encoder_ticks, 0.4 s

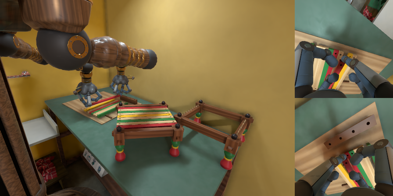R joints 4 82 -96 70 85 -76 -125, 738 155 84, 3 9 -100, -98 -19 -4, 16, tips 0 -1 179, 34 0 132, 0 34 132, -34 0 132. L joints 53 78 -107 139 67 -98 60, 437 202 83, 3 17 -99, -88 48 6, 16, tips 0 2 179, 34 0 132, 0 -34 132, -34 0 132. Torso joints 302. Base. Camera -151 -633 517, 80 47 -37, 51 -86 3
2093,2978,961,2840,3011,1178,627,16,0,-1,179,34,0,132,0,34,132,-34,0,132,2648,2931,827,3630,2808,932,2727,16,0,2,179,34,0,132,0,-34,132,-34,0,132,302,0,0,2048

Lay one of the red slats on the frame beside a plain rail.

2236,3015,975,2982,3023,1140,729,1,0,8,173,34,0,132,0,34,132,-35,0,132,2535,2998,899,3612,2904,941,2703,1,0,-7,174,34,0,133,0,-35,132,-34,0,132,303,0,0,2048
